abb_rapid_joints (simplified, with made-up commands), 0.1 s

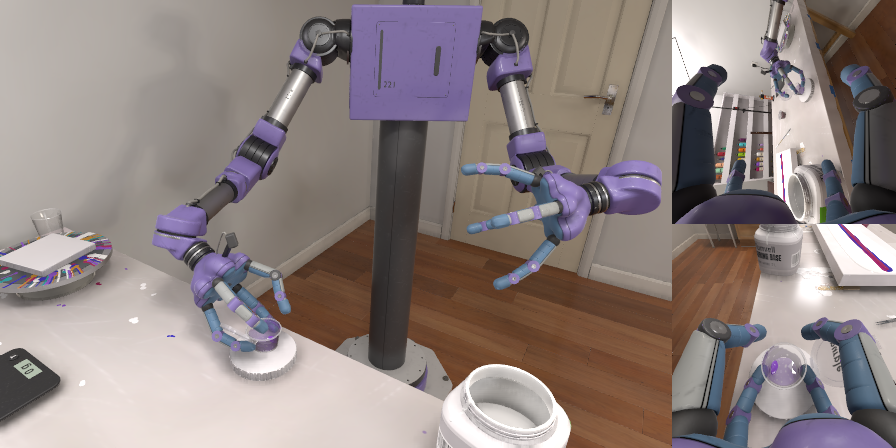R joints 23 27 62 109 -86 78, 707 -329 85, 45 74 -50, 42 -67 -61, 75, tips 0 -47 179, 47 0 179, 0 48 179, -48 0 179. L joints 28 10 81 122 -116 27, 642 86 276, 5 -96 -28, -87 9 -48, 195, tips 0 110 179, 110 0 179, 0 -111 179, -110 0 179. Camera 1407 -180 637, -90 -2 -43, -2 100 1
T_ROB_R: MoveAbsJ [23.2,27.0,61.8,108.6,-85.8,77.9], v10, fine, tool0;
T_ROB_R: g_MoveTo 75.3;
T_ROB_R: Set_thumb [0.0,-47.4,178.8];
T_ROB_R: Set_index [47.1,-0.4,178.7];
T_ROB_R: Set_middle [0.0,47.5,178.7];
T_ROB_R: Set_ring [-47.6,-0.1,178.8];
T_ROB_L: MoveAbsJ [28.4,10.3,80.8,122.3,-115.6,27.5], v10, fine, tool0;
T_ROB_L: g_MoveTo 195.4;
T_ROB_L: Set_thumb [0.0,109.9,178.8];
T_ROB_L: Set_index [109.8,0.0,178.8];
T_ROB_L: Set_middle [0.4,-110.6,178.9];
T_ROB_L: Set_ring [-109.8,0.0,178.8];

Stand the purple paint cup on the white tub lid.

T_ROB_R: MoveAbsJ [23.4,26.6,60.4,108.3,-85.4,76.5], v80, fine, tool0;
T_ROB_R: g_MoveTo 60.3;
T_ROB_R: Set_thumb [0.0,-46.8,178.9];
T_ROB_R: Set_index [47.5,-0.4,178.8];
T_ROB_R: Set_middle [-17.8,24.5,168.7];
T_ROB_R: Set_ring [-23.6,17.8,168.8];
T_ROB_L: Set_thumb [0.0,109.8,178.8];
T_ROB_L: Set_index [109.9,0.0,178.8];
T_ROB_L: Set_middle [0.4,-110.2,179.1];
